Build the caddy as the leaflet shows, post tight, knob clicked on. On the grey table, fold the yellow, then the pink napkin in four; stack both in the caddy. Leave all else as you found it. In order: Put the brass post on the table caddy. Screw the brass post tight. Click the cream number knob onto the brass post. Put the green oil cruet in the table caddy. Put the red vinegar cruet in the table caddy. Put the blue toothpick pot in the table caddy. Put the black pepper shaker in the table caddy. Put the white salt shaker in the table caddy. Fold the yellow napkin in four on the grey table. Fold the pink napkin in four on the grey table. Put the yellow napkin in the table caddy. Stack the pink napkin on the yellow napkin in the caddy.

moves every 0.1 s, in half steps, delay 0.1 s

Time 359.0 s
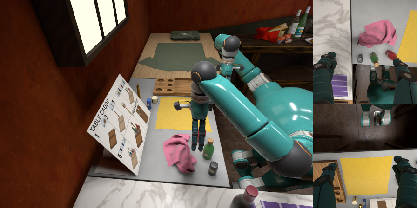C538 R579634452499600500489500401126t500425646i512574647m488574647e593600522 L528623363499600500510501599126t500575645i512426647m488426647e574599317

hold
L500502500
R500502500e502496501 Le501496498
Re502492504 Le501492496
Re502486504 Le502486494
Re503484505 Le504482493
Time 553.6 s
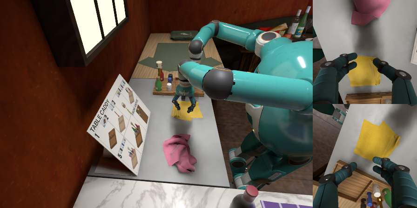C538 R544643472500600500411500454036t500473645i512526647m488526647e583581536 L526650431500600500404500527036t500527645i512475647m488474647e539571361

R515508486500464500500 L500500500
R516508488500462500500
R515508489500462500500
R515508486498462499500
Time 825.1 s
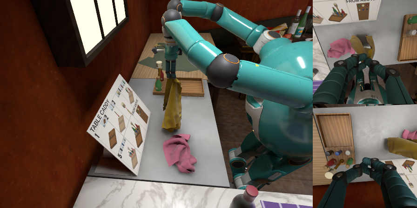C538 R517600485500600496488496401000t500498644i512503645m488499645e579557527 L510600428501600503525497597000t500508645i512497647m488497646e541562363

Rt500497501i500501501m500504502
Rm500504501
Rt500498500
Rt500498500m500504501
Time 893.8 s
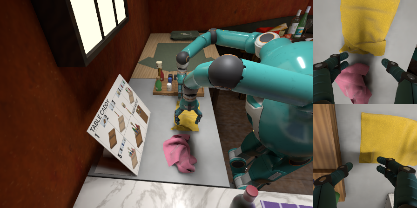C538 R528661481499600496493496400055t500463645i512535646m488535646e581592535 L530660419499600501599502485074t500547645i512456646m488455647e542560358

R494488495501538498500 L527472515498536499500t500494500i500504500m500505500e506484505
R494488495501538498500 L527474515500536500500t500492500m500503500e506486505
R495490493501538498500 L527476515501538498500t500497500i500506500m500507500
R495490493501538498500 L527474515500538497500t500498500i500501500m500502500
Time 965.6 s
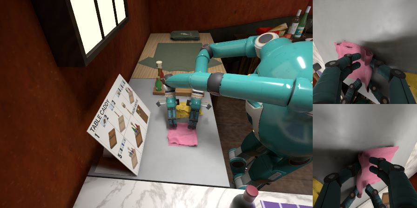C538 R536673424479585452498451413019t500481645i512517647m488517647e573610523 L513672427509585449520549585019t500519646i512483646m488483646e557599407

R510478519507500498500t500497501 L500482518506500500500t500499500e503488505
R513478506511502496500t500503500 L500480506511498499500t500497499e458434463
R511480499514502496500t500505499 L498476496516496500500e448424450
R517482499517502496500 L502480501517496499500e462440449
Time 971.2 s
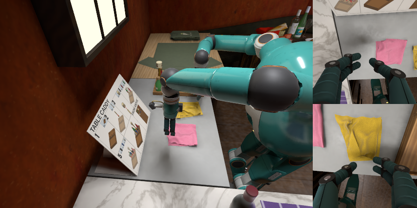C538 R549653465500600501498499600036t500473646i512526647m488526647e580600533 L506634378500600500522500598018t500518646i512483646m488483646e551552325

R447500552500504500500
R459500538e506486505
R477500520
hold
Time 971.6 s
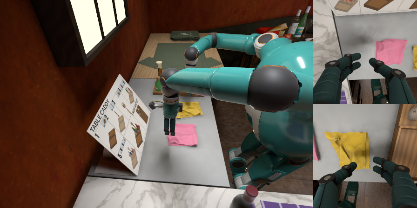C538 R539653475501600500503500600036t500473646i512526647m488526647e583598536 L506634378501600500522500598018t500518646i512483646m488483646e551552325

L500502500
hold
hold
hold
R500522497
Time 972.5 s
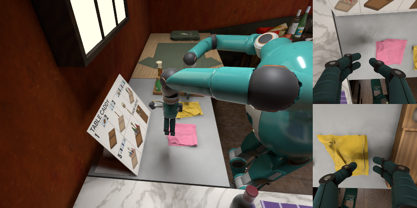C538 R537662476500600501503499600036t500473646i512526647m488526647e583602535 L506634378501600500522500598018t500518646i512483646m488483646e551552325

R501554498502500501500
R501530498
hold
hold
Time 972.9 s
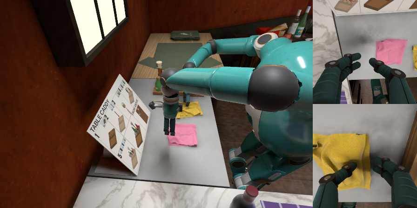C538 R537674475500600502503498600036t500473646i512526647m488526647e583608533 L506634379500600500522500598018t500518646i512483646m488483646e551552325

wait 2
R500504500
R500506500
R500506500
hold
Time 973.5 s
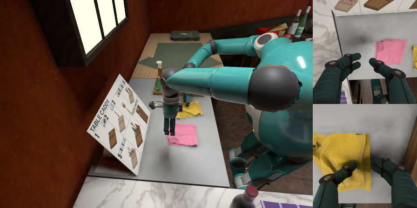C538 R537674475500600502503498600036t500473646i512526647m488526647e583608533 L506634378500600500522500598018t500518646i512483646m488483646e551552325

R500506503
R500506500t500505500i500494500m500495500
R500506497
R500506497i500494500m500495500
R500506497t500504500i500494499m500495500
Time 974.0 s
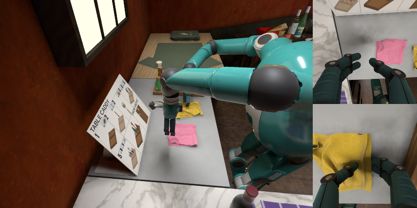C538 R537674474500600501503499600027t500477645i512522647m488522647e583609533 L506634378501600500522500598018t500518646i512483646m488483646e551552325

R501506496t500504501i500494500m500495500
R501506496t500504501i500494500m500495500
R501506496t500504501i500495500m500495500
R501506496t500504500i500494500m500495500
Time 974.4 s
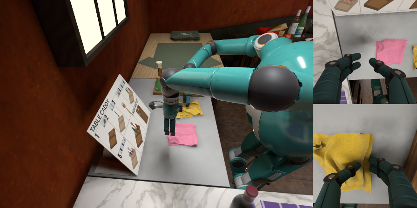C538 R537674473499600501503499600017t500482645i512515647m488517647e582609532 L506634378501600500522500598018t500518646i512483646m488483646e551552325

R501506496t500505500i500494500m500495500
R501506496t500505500i500494500m500495500
R501506496i500493500m500495500
R501506496t500504500i500493499m500494499
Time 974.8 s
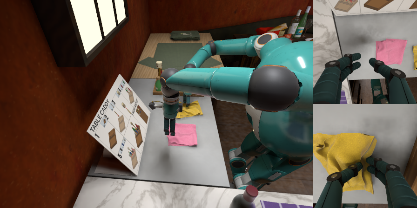C538 R537674472499600502503498600006t500488645i512510648m488512647e582609531 L506634378501600500522500598018t500518646i512483646m488483646e551552325

R500506497t500504501i500493499m500494500
Ri500492499m500494500
Rt500499500m500494500
Ri500496498m500493499
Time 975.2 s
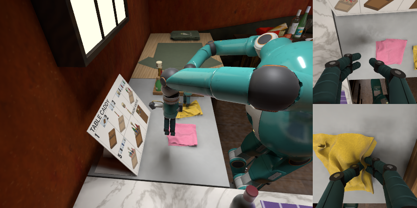C538 R537674471499600502503498600000t500490646i512506649m488507648e581610531 L506634378500600500522500598018t500518646i512483646m488483646e551552325

Rt500505498i500493497m500495498
R501506498t500512496i500490495m500493496
Rt500517493i500486493m500489494
Rt500517492i500485493m500488494
hold
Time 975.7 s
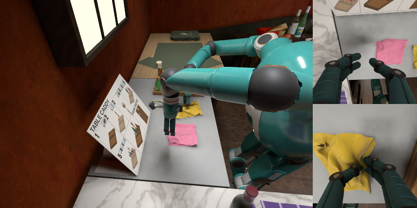C538 R537674471499600502504498600000t500491646i512505648m488504647e581610531 L506634378501600500522500598018t500518646i512483646m488483646e551552325

hold
R502492507496500499500
R503476515490500499500
R503462524486500501500
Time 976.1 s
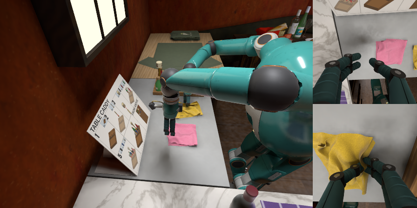C538 R537673472500600500503500600000t500492645i512504647m488503646e582609531 L506634378501600500522500598018t500518646i512483646m488483646e551552325

R503454524482500500500
R503458521484500500500
R500466518487500499500
R501482511
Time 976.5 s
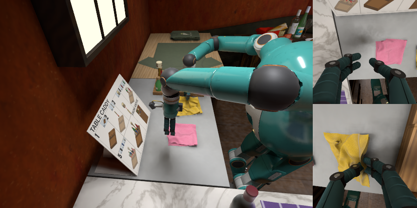C538 R538664477499599489503511599000t500492645i512504647m488503646e588604538 L506634379500600500522500598018t500518646i512483646m488483646e551552325

hold
R500500500
hold
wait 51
R506490518496504499500
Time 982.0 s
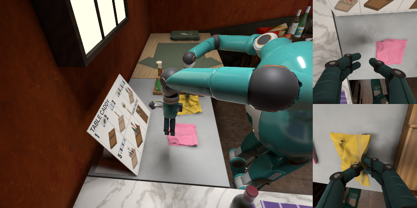C538 R538662478500599487504513599000t500492645i512504647m488503646e590603540 L506634378501600500522500598018t500518646i512483646m488483646e551552325

R511480539492508501500
R517474554489510501500
R519474561489510501500
R517478565489508501500
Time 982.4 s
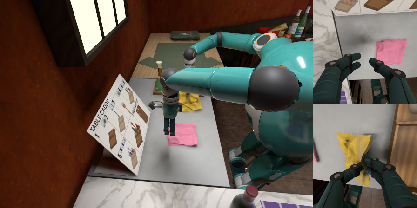C538 R540659485499598482508518598000t500492645i512504647m488503646e597599545 L506634378501600500522500598018t500518646i512483646m488483646e551552325

R515484568489506501500
R512490571492504501500
R511496573494502500500
R510500574494500500500
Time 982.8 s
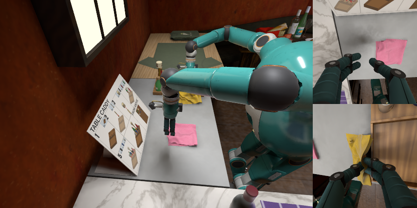C538 R544655499497597474513526596000t500492645i512504647m488503646e610592551 L506634378501600500522500598018t500518646i512483646m488483646e551552325

R510500574494500500500e535468509
R508500568496500502500
R507500553496500502500
R504500530
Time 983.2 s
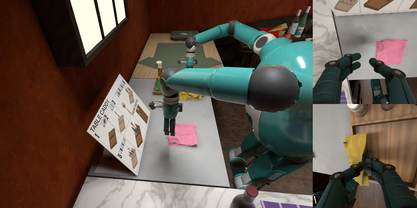C538 R546655516496595470513530594000t500492645i512504647m488503646e620585553 L506634378501600500522500598018t500518646i512483646m488483646e551552325

hold
R500500500
hold
hold
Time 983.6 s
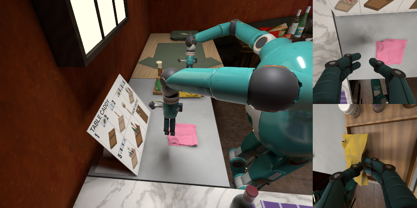C538 R546655519496595469513531594000t500492645i512504647m488503646e620584553 L506634378501600500522500598018t500518646i512483646m488483646e551552325

hold
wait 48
R503506518497500500500
R504512535
R505516546496500502500
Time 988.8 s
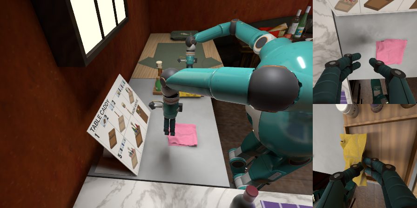C538 R547656521496595469513532594000t500492645i512504647m488503646e620584553 L506634378501600500522500598018t500518646i512483646m488483646e551552325

R505518549496500502500
R505524544497500500500
R504526535
R505530528
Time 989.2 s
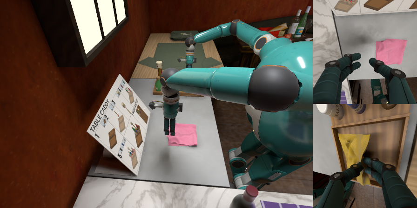C538 R548661531496594466512534593000t500492645i512504647m488503646e622585554 L506634378500600500522500598018t500518646i512483646m488483646e551552325

R503530527
R503532524
R503528521
R501516514
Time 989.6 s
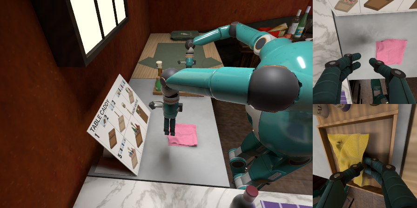C538 R549667536496594466512534593000t500492645i512504647m488503646e622588554 L506634378501600500522500598018t500518646i512483646m488483646e551552325

hold
hold
R501500498
hold
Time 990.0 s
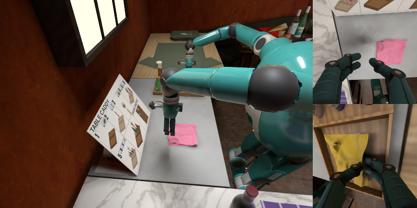C538 R549668537496594466512534593000t500492645i512504647m488503646e622590554 L506634378500600500522500598018t500518646i512483646m488483646e551552325

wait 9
Rt500513494i500488494m500491496
Rt500504497i500498497m500500498
Rt500493500i500510499m500511500
Rt500488500i500515499m500515500
Rt500487501i500515500m500514501
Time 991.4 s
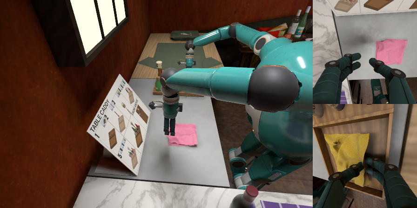C538 R549668537496594466512534593002t500489644i512508646m488509646e622589554 L506634378501600500522500598018t500518646i512483646m488483646e551552325

Rt500493501i500508501m500508501
Rm500503500
Ri500501500
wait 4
Rt500496500i500506501m500506501
Ri500507501
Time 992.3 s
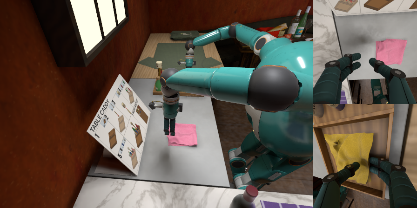C538 R549668537496594466512534593022t500479646i512518646m488518646e622589554 L506634378501600500522500598018t500518646i512483646m488483646e551552325

Rt500497500i500507501m500507501
R500500503i500507500
R500492503m500506500
R500478500
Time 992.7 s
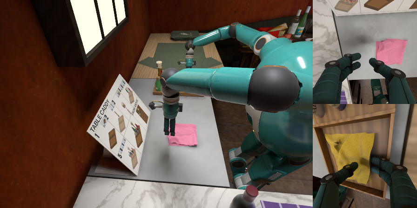C538 R549668537496594466512534593029t500476646i512522646m488522647e622589554 L506634378501600500522500598018t500518646i512483646m488483646e551552325

R498466493501502498500t500495500i500508500m500507500
R490462484507506498500i500503500m500503500
R483472474514512496500i500501500m500501500
R478490468519520493500
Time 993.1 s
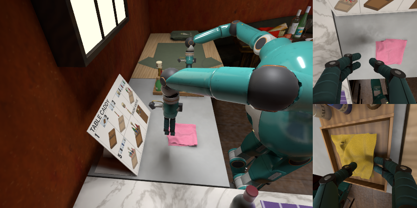C538 R548662536496595469515532594040t500472646i512529646m488529647e622586554 L506634379500600500522500598018t500518646i512483646m488483646e551552325

R476504463523524491500i500499500
R475510462525524493500i500499500
R473508464525524493500
R474508466524522494500
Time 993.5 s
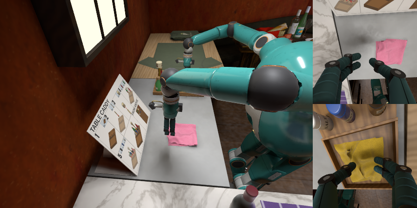C538 R543661529497599485531515594041t500471646i512529646m488529647e616588553 L506634378501600500522500598018t500518646i512483646m488483646e551552325

R478510473520518496500
R489520485511512496500
R497522495
hold
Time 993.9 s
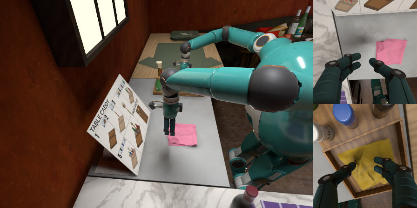C538 R538664523500600499544501590040t500471646i512528646m488529647e608593550 L506634378501600500522500598018t500518646i512483646m488483646e551552325

R500502500502500501500
hold
hold
R500510500501500498500
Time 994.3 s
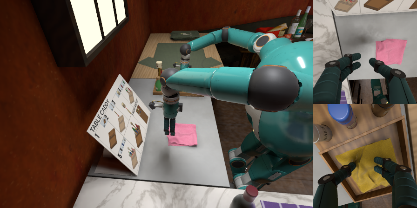C538 R538666523500600500544500590040t500471646i512528646m488529647e607594550 L506634378500600500522500598018t500518646i512483646m488483646e551552325

R501518498
R500522497501500498500
R500520497
R501512498501500498500
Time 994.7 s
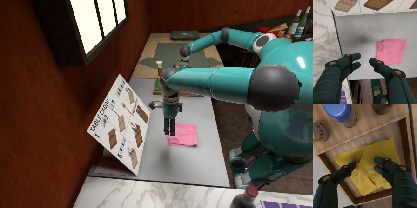C538 R538669523501600501544499590040t500471646i512528646m488529647e606596549 L506634378501600500522500598018t500518646i512483646m488483646e551552325

R500504500
hold
hold
hold
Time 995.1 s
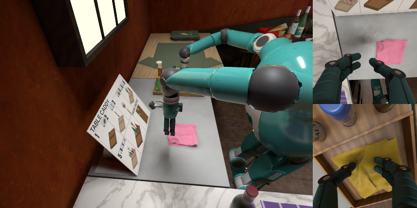C538 R538670523501600501544498590040t500471646i512528646m488529647e606597549 L506634378501600500522500598018t500518646i512483646m488483646e551552325

R500502500
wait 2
R500502500
hold
R500502500t500496500i500504500m500504500
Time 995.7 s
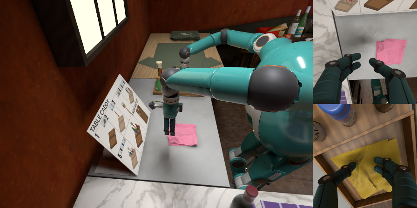C538 R538671523501600501544498590040t500471646i512528646m488529647e606597549 L506634378501600500522500598018t500518646i512483646m488483646e551552325

R500502497t500488500i500512500m500512500
R498502496t500486500i500514500m500514500
R497502495
R497502495
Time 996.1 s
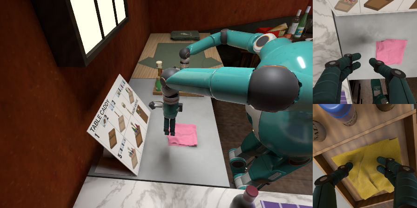C538 R538671522501600501544498590059t500461646i512537647m488538647e606598549 L506634378501600500522500598018t500518646i512483646m488483646e551552325

R497502495
R497500495
R497502492
R497502492
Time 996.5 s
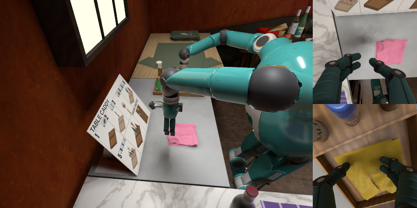C538 R538671521501600501544498590069t500457646i512542646m488543647e605598548 L506634378501600500522500598018t500518646i512483646m488483646e551552325

R497502495
R497502495
hold
Rt500499500
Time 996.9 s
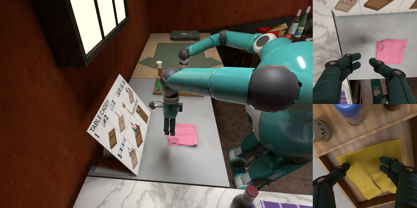C538 R537672520501600501544498590069t500457646i512542646m488543647e604599548 L506634378500600500522500598018t500518646i512483646m488483646e551552325

R500504500
hold
Rt500498499
hold
R500498500m500499500
R500480500t500499500
R500458500
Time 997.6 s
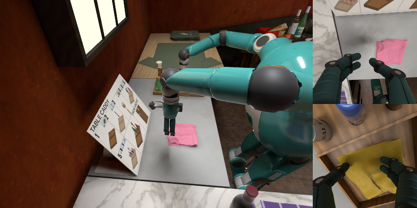C538 R537671519501600501544498590070t500455645i512543646m488543647e604599548 L506634378501600500522500598018t500518646i512483646m488483646e551552325

R500428500t500501501
R500410494500498500500t500505501i500496500m500496500
R497422473500496500500t500512500i500488500m500488500
R495448445500494500500t500512500i500488500m500488500
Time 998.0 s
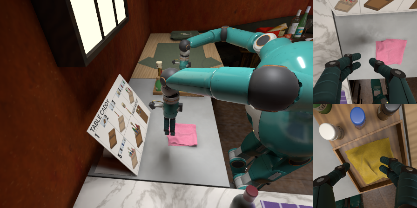C538 R537655519500600502544498590065t500458646i512541646m488540647e604593549 L506634378500600500522500598018t500518646i512483646m488483646e551552325

R490476417500492500500t500512500i500488500m500488500
R486494398500488500500t500503500i500498500m500498500
R487502390498488499500t500508499i500494499m500494499
R487502390498488499500t500502500i500499500m500498500e433522455
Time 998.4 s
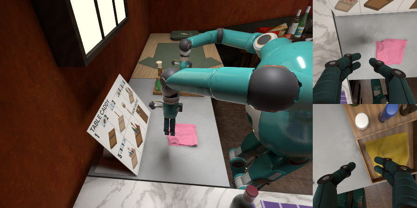C538 R534651500500600501537499593043t500470645i512530647m488529647e596594545 L506634378501600500522500598018t500518646i512483646m488483646e551552325

R488504389500488500500t500507499i500494499m500494499e431520448
R488502389500488500500t500500501i500498500m500499500e432520441
R487504390500488500500t500504499i500497499m500497499e433522437
R487502390499488502500t500498501i500501501m500501501e436518431
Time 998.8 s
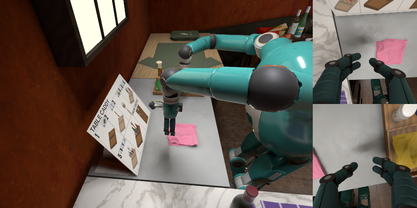C538 R531651475501600501529498596034t500475645i512525646m488525646e581599533 L506634378500600500522500598018t500518646i512483646m488483646e551552325

R488504389497488500500t500498500e439516426
R487500390497490500500i500501501
R487504390500490500500
R487504390500488500500
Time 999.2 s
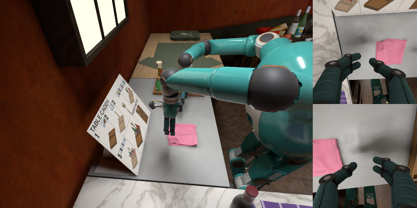C538 R528652451500600501521499598036t500473645i512526647m488526647e567603517 L506634379500600500522500598018t500518646i512483646m488483646e551552325

R487502393499488502500
R489502400499488502500
R490502420499492502500
R493500444497494500500
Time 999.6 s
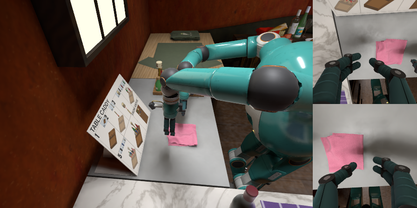C538 R525653429500600501512499599036t500473645i512526647m488526647e558604498 L506634378501600500522500598018t500518646i512483646m488483646e551552325

R498500472
R499500492
hold
hold
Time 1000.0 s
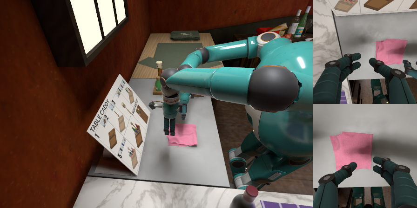C538 R524653424500600500510500599036t500473645i512526647m488526647e556604491 L506634379500600500522500598018t500518646i512483646m488483646e551552325

R499522502502502501500t500496500i500504500m500504499
R497548503503502500500t500492500i500508500m500508499
R499572504504502498500i500507500e507528495
R497582503503502500500e510532495
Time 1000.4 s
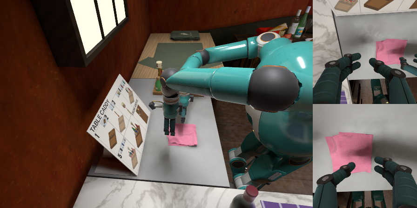C538 R524662424501600502511498599048t500467645i512532647m488532646e557608490 L506634378501600500522500598018t500518646i512483646m488483646e551552325

R497572503502502501500m500502500e510532495
R499554502e508526497
R500530500
hold
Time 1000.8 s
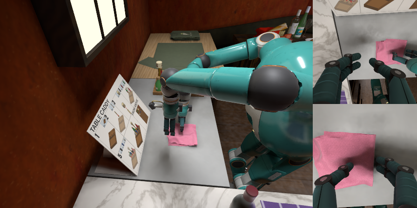C538 R524673425500600503512497599051t500465645i512534647m488534646e558613490 L506634378501600500522500598018t500518646i512483646m488483646e551552325

hold
hold
R500502500
R500504500
R500506500
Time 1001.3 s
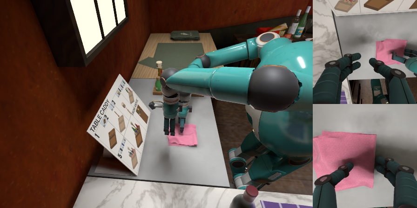C538 R524674425500600502512498599051t500465645i512534647m488534646e559614490 L506634378501600500522500598018t500518646i512483646m488483646e551552325

R500506500
R502508501
hold
R500506503t500504501i500495500m500495501
